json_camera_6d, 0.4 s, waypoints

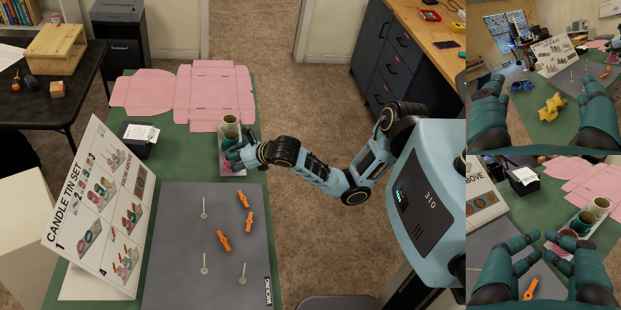R -1 3 1120, -64 5 77, 64 -52 56, 5, tips 19 -11 128, 19 10 128, -19 9 128, -19 -10 128. L 142 336 574, -84 -28 46, 54 -36 76, 112, tips 19 66 131, 19 -66 131, -19 -66 131, -19 66 131. Base. Camera 920, 5 -71 -70
{"right": {"position": [-0.001, 0.003, 1.120], "rotation": [-0.433, -0.851, -0.299, 0.640, -0.523, 0.563], "gripper": 0.005, "thumb": [0.019, -0.011, 0.128], "index": [0.019, 0.010, 0.128], "middle": [-0.019, 0.009, 0.128], "ring": [-0.019, -0.010, 0.128]}, "left": {"position": [0.142, 0.336, 0.574], "rotation": [0.047, -0.887, -0.460, 0.540, -0.365, 0.758], "gripper": 0.112, "thumb": [0.019, 0.066, 0.131], "index": [0.019, -0.066, 0.131], "middle": [-0.019, -0.066, 0.131], "ring": [-0.019, 0.066, 0.131]}, "base": [0.000, 0.000, 0.000]}

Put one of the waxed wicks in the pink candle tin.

{"right": {"position": [-0.021, 0.097, 1.005], "rotation": [-0.537, -0.672, -0.510, 0.186, -0.684, 0.705], "gripper": 0.016, "thumb": [0.019, -0.016, 0.131], "index": [0.019, 0.016, 0.131], "middle": [-0.019, 0.016, 0.131], "ring": [-0.019, -0.016, 0.132]}, "left": {"position": [0.142, 0.336, 0.574], "rotation": [0.048, -0.887, -0.459, 0.540, -0.364, 0.759], "gripper": 0.112, "thumb": [0.019, 0.066, 0.131], "index": [0.019, -0.066, 0.131], "middle": [-0.019, -0.066, 0.131], "ring": [-0.019, 0.066, 0.131]}, "base": [0.000, 0.000, 0.000]}
